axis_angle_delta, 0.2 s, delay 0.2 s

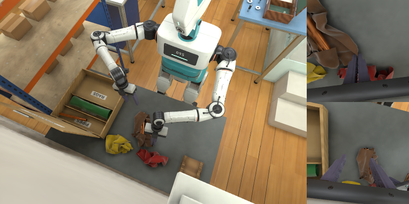R 448 -175 943, 7 24 -97, -6 97 23, 69. L 601 48 825, 34 2 -94, -24 97 -7, 4. Base. Camera 798 172 1983, -36 -20 -91, -44 90 -2

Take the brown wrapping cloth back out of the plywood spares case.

right position: -0.1 0.4 0.0; rotation: -0.99 0.16 0.00 0.5; gripper: 7.7
left position: -1.5 2.7 0.2; rotation: -0.34 0.27 0.90 7.9; gripper: 0.5
base: 0.0 0.0 0.0
